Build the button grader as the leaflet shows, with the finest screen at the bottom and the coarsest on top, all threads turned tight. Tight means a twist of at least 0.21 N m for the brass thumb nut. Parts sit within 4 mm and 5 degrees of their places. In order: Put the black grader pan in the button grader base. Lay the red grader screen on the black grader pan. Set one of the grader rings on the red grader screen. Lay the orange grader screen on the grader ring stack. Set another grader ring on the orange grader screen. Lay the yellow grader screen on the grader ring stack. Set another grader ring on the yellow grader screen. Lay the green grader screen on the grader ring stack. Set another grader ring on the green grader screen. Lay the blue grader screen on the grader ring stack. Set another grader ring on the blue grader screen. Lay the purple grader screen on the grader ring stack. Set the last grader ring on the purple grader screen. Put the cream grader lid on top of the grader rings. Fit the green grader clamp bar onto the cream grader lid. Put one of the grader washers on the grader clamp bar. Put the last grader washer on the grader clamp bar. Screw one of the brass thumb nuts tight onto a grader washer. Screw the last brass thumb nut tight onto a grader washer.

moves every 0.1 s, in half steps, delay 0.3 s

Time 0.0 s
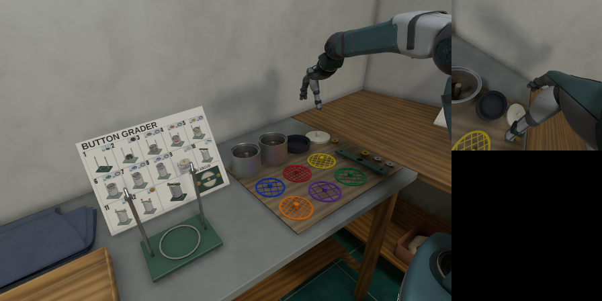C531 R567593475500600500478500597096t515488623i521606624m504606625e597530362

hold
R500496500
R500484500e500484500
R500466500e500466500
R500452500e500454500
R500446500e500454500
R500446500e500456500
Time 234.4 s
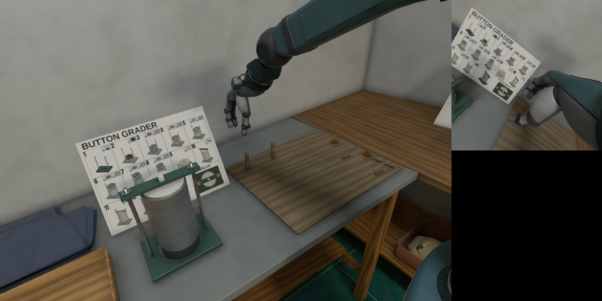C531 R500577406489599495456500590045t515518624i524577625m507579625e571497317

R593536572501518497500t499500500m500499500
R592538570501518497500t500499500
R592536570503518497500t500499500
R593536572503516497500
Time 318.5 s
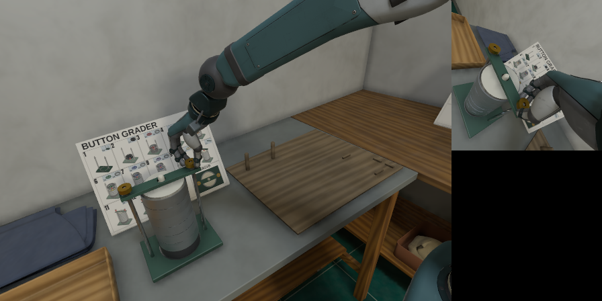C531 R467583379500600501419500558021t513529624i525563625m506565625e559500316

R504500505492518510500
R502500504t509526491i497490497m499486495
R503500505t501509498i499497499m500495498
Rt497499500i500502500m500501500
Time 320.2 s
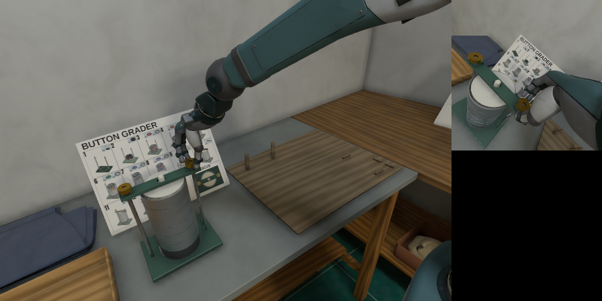C531 R467583379488599490434500575034t514522624i524570625m506571625e561499316

R526430499m500517500
R550436499505498496500t500488500
R573444497507496492500
R591450496509496491500
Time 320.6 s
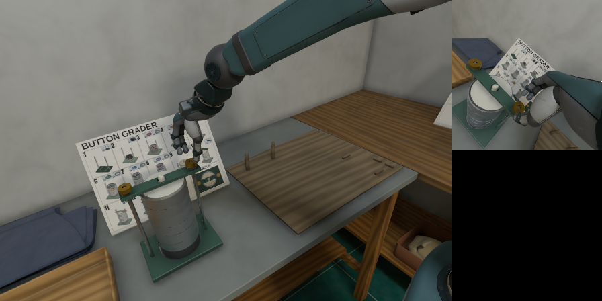C531 R468576379488599490434500575048t515516624i524578625m506578626e563498314

R598452497508496490500
R597454500508496490500
R590456500507498490500
R571466501505498491500
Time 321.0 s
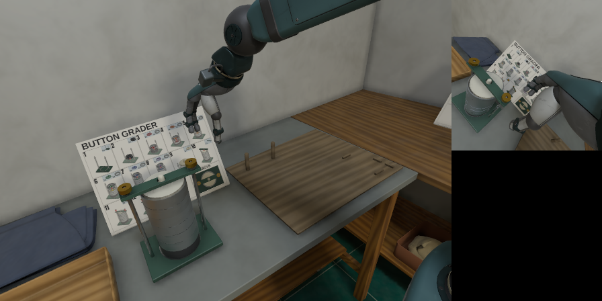C531 R482564379492600494433499574070t515504624i524589625m506589625e574495307

R551478501503500492500
R526490504
R510496502
hold
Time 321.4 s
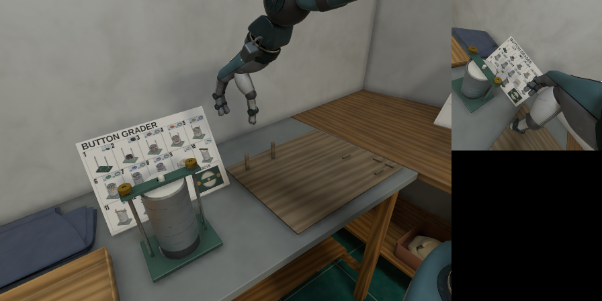C531 R499555378498600499431499573071t515504624i524589625m506589625e585494297

hold
hold
hold
hold
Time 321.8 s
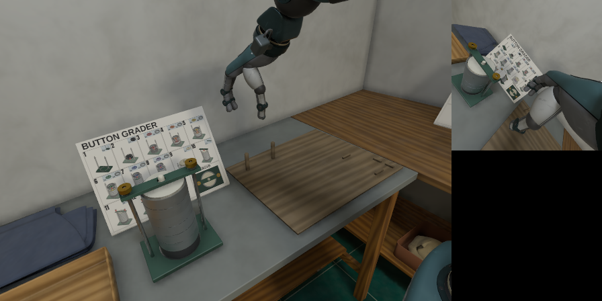C531 R503553378500600500431500573071t515504624i524589625m506589625e586494296

R499500503
hold
hold
hold
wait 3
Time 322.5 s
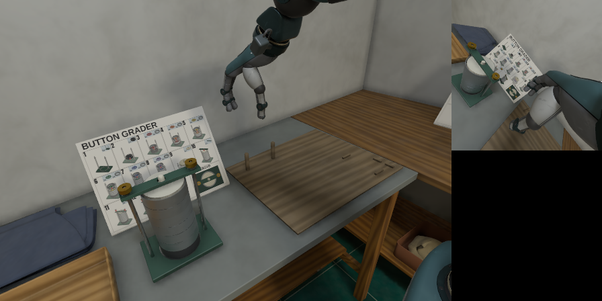C531 R503553379500600500431500573071t515504624i524589625m506589625e586494296

hold
hold
hold
hold
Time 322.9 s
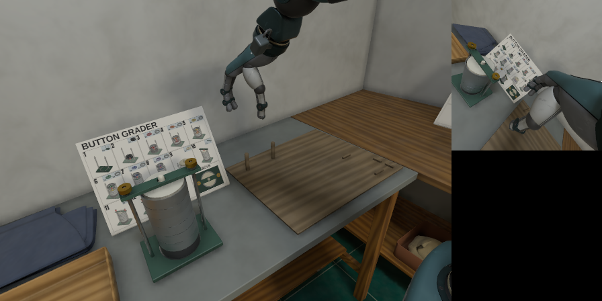C531 R503553379500600500431500573071t515504624i524589625m506589625e586494296

hold
hold
hold
hold
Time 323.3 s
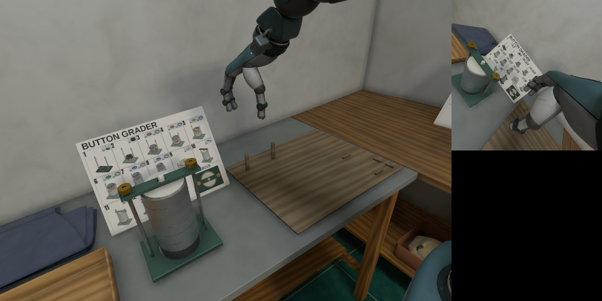C531 R503553379500600500431500573071t515504624i524589625m506589625e586494296

done
